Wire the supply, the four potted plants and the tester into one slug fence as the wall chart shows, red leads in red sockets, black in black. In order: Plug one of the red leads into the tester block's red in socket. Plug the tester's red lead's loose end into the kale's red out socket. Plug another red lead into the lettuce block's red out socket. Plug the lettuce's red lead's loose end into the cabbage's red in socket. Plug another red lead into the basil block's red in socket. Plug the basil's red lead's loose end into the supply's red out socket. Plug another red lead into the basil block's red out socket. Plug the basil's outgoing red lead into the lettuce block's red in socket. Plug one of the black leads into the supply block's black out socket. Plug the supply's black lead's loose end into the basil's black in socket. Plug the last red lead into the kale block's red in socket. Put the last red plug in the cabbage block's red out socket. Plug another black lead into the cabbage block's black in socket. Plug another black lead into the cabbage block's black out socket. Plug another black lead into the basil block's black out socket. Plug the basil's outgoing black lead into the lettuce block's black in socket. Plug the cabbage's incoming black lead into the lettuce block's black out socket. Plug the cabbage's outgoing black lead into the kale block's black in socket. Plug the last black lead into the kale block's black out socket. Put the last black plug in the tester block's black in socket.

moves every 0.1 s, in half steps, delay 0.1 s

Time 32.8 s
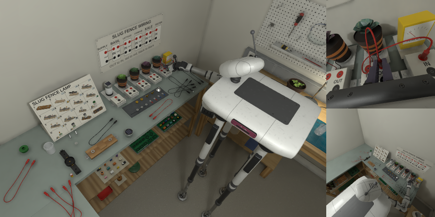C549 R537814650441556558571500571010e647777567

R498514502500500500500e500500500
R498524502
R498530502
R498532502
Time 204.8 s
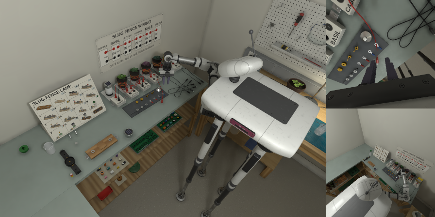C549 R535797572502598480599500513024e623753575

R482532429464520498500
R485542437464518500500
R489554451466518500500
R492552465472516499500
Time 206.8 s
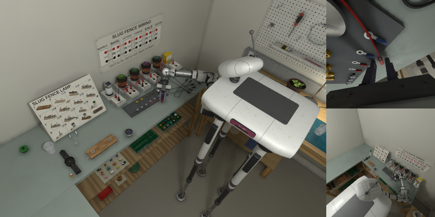C549 R530824554493583445600502491016e623777575

hold
R504514500
R506504501
R506488501504498496500e498494500
R506458501508496497500
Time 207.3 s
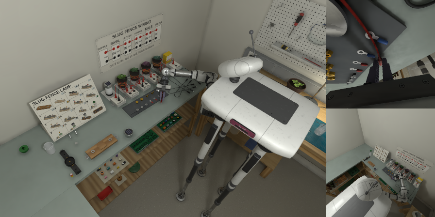C549 R530825554494583445600502491010e623777575

R504428502514492498500
R502414504524488499500
R502410504530484499500
R503410506532482501500
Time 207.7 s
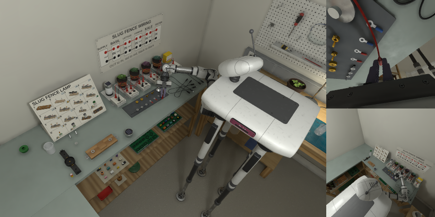C549 R531812555498589454600500496010e622768576

R501410508532480503500
R496414521534480502500
R494422535534480502500
R488440556533482505500
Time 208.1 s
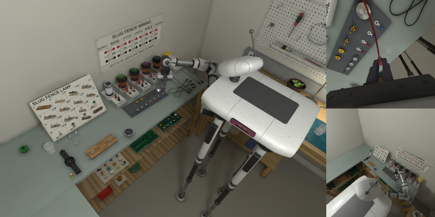C549 R531793557502597477599500511010e619750576

R481458570533482508500e491470493
R479476581533482508500
R477486583533480508500
R475490583533480510500
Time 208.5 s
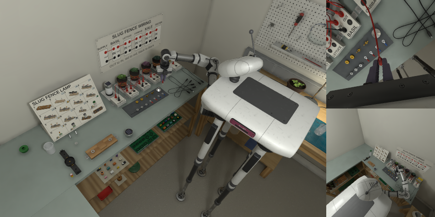C549 R528783571499600501597500524010e617742574

R475492583534482512500
R477492585534482514500
R477492585532480515500
R477494585532480517500
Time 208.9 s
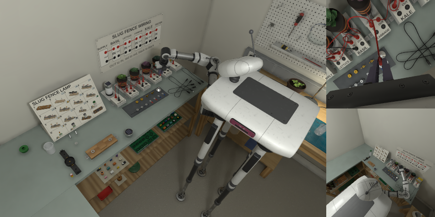C549 R523781589490597524593500537010e618741573

R477494585532482517500
R477494585530482519500
R477494585530482519500
R479502585528482521500
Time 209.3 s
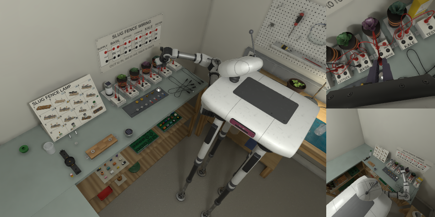C549 R519779606476587542587500550010e622743574

R478514579528480521500
R483538568529480523500
R488562552527480523500
R493580529525482525500
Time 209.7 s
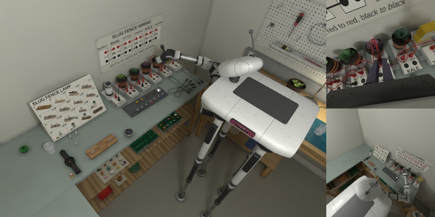C549 R515782623458573554579500562010e627752574

R497588510523482524500
R500588498516486518500
R500580496509492509500
R500562498
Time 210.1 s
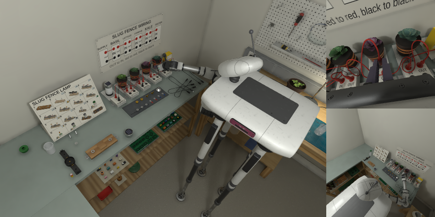C549 R514799627441556559571500571010e636772572

R500542500
R500520500
hold
hold
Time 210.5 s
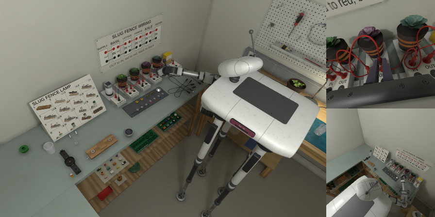C549 R514809627440554559570500572010e637780571

hold
R500506498498500498500
R501512494496500496500
R502516496
R500514498
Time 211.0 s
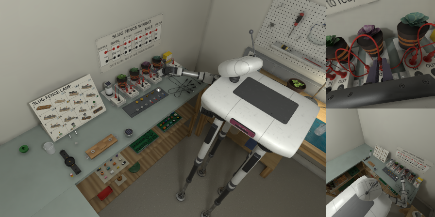C549 R514810626441556558570500572010e637779571

R500512500
R500510500
R500512500
R500514500
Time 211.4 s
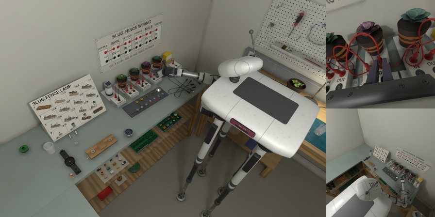C549 R514812626440556558570500572010e637781571

R500516500
hold
hold
R500506500e496484504
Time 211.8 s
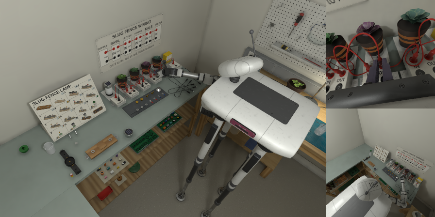C549 R514812626440555558570500572010e637782570

R500496500
R502494500501500494500
R502494500505500493500
hold
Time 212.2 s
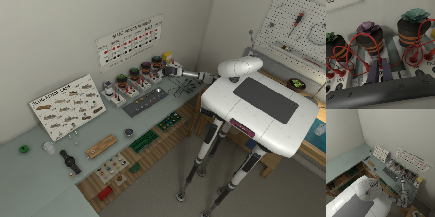C549 R514811626441556558570499572010e637779571

R500502500
R500504500
R502506500
R502508500
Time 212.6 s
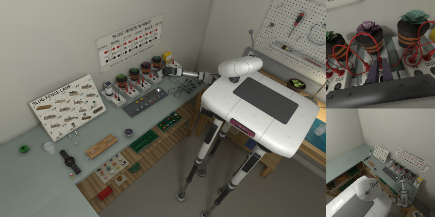C549 R514811626442556559570497572010e636779571

R500510500
R500512498
R500514498
R500514500
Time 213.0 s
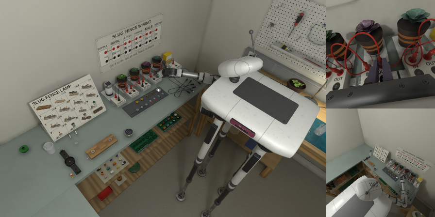C549 R515813626442556559570497572010e637780571

hold
R500506500
hold
R500508500
R500516500
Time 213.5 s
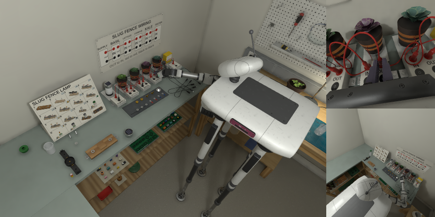C549 R515814626442556559570497572010e637781571

R500526500
R500530500
R500532500
hold
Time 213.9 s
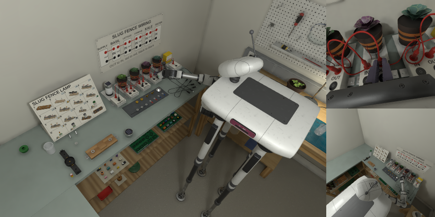C549 R514815626441554560570496572010e637783570

R500522500
R500514500495502494500
R500504500
R500500500
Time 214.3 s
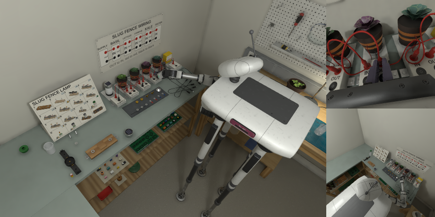C549 R514815626442555560570496571010e637784570

R500498500
hold
hold
R502498500500500500514
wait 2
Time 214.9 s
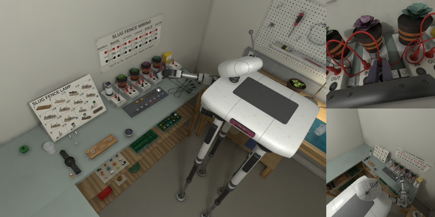C549 R514815626443556559570496571010e636782571

hold
hold
R500500500
R502498498e506492499
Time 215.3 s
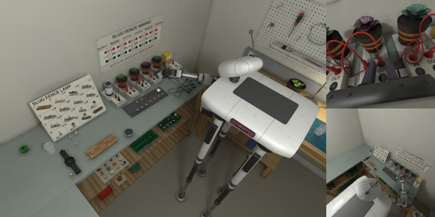C549 R515815626443556560570496571024e636782571

R507492491e510488499
R518484482500498498500
R529474471498496498500
R535464466493492493500
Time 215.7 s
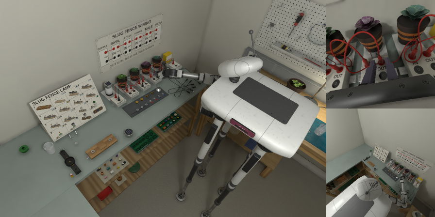C549 R516813624443557559570496572024e638780570

R538460464484486484500
R536458464479480476500
R537454466479478474500
R535452468481476474500
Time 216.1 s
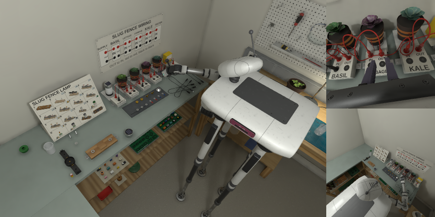C549 R524805616444567548563496578024e645766568

R537452470481476472500
R541456473483476472500
R550464478483476472500
R559476486485476469500
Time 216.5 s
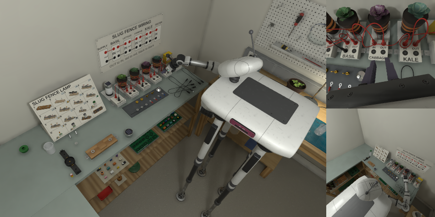C549 R532795610452582530548497588024e646751566

R564488493487476469500
R566496497487476469500
R568502501489478469500
R569506503491478469500
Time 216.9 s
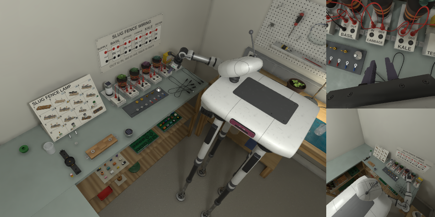C549 R545792607467593513532498595024e647746565

R569510503493476469500
R569510503493476469500
R569510503495478468500
R567510505497478468500
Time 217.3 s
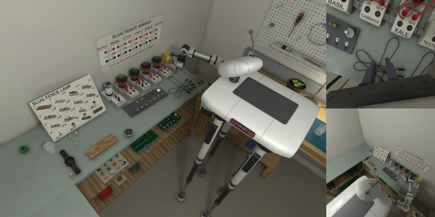C549 R559794607487599503515499599024e647742564

R567510503498476466500
R569512503498476466500
R569512503501478468500
R569514503503478470500
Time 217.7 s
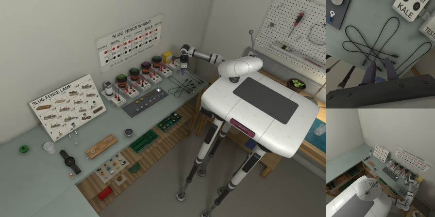C549 R574796608510599501498499600024e646738563

R566520501503476468500
R563526501505476467500
R559536502507476469500
R552544500509476471500
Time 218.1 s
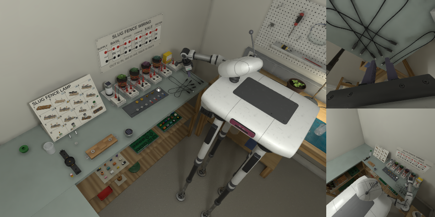C549 R588800608532594506481500598024e647735561

R542552501509478471500
R528548501508482477500
R516534500504488485500
R510518499
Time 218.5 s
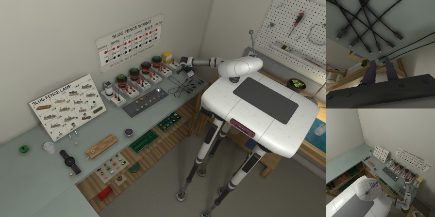C549 R597810608549586518466500594024e647735561

R504508500502498498500
hold
R500500500500500500500
hold
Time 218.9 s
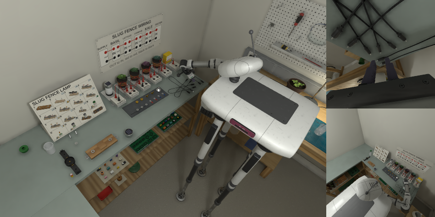C549 R598812608551584520463500593024e647735562

R500512500
R502536502
R502554502500502500500
R502558502
R502548500
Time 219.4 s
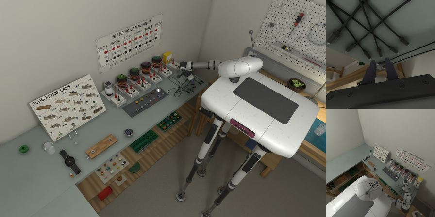C549 R598819608551584520464500593024e646739563

R502534500
R500518500
hold
R500508500500500500476
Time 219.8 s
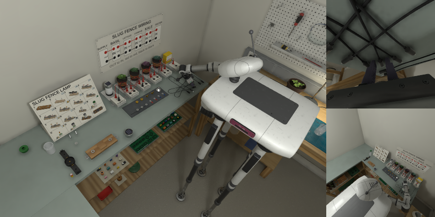C549 R599825608551584520464500593024e646743565

hold
hold
hold
R500508500498500502500
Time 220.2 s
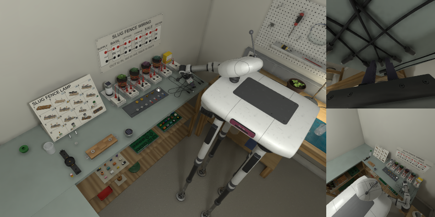C549 R599825608551583520464500593024e646743565

hold
hold
hold
R500502500
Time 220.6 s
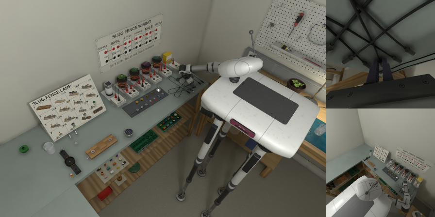C549 R599825608551584520464500593010e646743565

R500492500498502504500
R500470502495508511500
R500444502492516519500
R498428502493520525500
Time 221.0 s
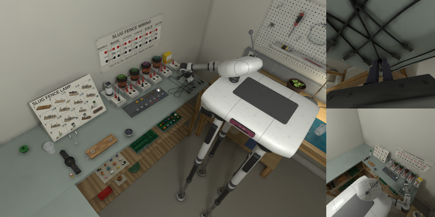C549 R599822609547587516468500595010e647742563

R496422502493520529500e535488474
R484426502493522529500
R466432502493522529500
R448446502493522529500
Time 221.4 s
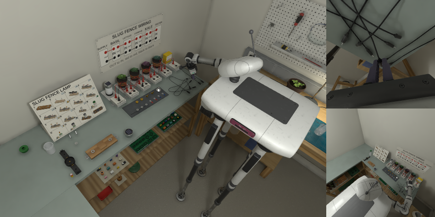C549 R596806609530595505483500599010e654738558

R436460503495522531500
R430472504497522530500
R426480504499522530500
R426484502501522530500
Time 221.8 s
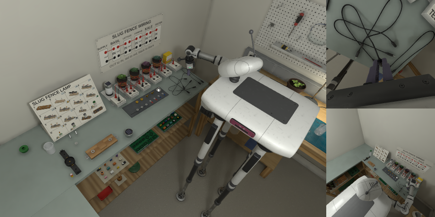C549 R583798610509600500499500600010e653739559

R424486502501522530500
R424486502501522530500
R424484502503522532500
R426484502505520532500
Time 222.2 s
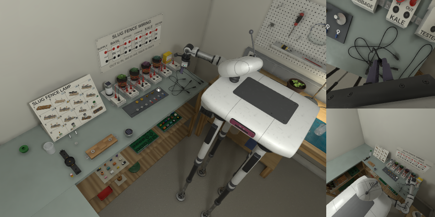C549 R567795610487599501515501599010e651743562

R426484502507520529500
R426486502507522529500
R424486502509522529500
R426484502509522529500
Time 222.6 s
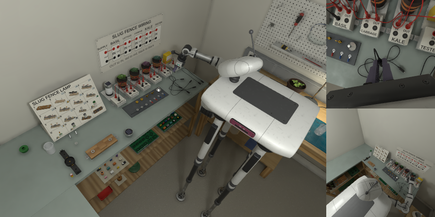C549 R551791611467594510530500595010e650746564

R426486500511522529500
R426486500511522529500
R426486500513522529500
R426488502515522527500
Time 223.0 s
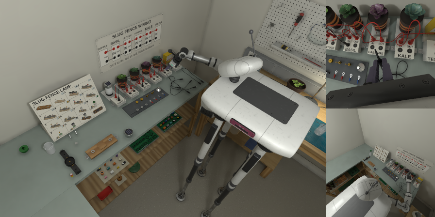C549 R535788612452584524545500589010e648748565

R426490502515522527500
R428502502517522526500
R434522501519522526500
R448542500519520524500
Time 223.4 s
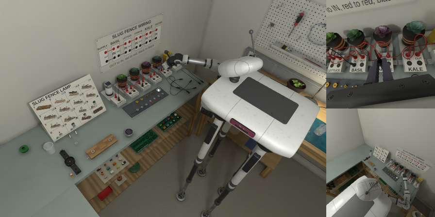C549 R520788612442570542559500581010e642748568

R468560499519520524500
R488570499516518520500
R496572498509512513500
R500560498505506506500
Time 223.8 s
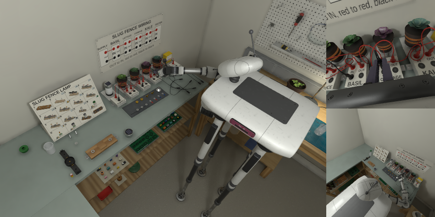C549 R514801612439555557569501572010e639762571

R500544500
R500526500
hold
hold
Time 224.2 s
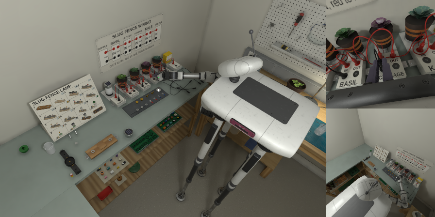C549 R514809612440554559570500571010e639772571

hold
hold
R498504502498500498500
R498510504495500494500
R498514502
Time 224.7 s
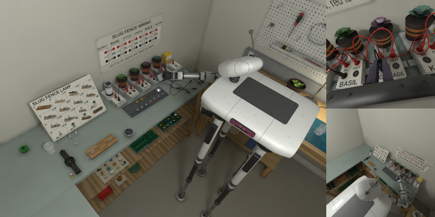C549 R513809612440554559570501571010e638772571

R500514502
R500510502
R500506500
R497502494e498498500
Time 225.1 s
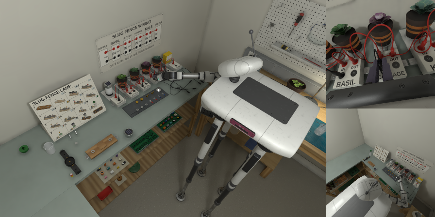C549 R513812613441556558570500571010e638773571

R495500489e496494502
R494500485
R494500483
R495498487
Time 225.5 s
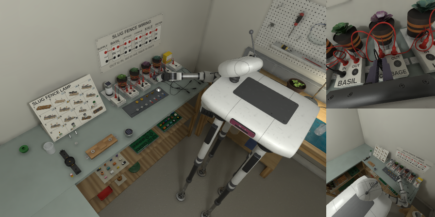C549 R513812611441556558570500571010e637772572

hold
R500494504
R503486510
R508482515
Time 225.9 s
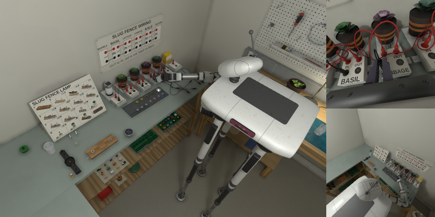C549 R512811609441556558570500571010e636772572

R510486519
R508492515
hold
hold
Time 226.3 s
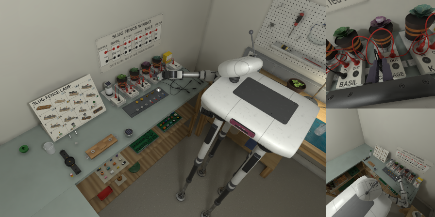C549 R513809613441557558570500571010e638770572

hold
R498508498502500502500
R496514496
R496516496
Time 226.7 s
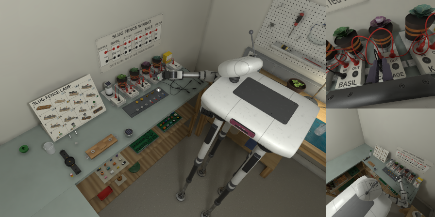C549 R513810612441556558570500571010e638771571

R498512498
R500512500
R500512500
R500512500
